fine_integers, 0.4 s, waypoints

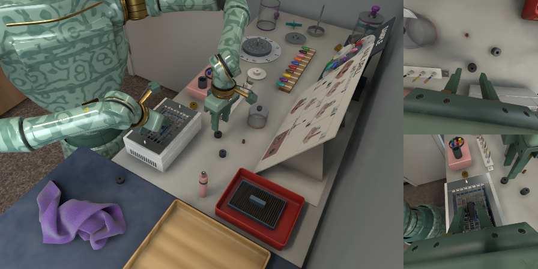R 459 143 99, -29 62 -73, 90 43 0, 28. L 532 304 64, 0 -1 -100, 31 -95 1, 42. Base. Camera 1036 -89 725, -56 36 -75, 54 84 1
45865,14282,9938,-13087,-20798,-5216,2837,53185,30352,6367,30899,4881,-33,4190,0,0,0

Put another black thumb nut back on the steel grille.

47221,10893,13375,-13660,-22334,-4313,4237,53176,30360,6375,30898,4882,-29,4190,10,4,2
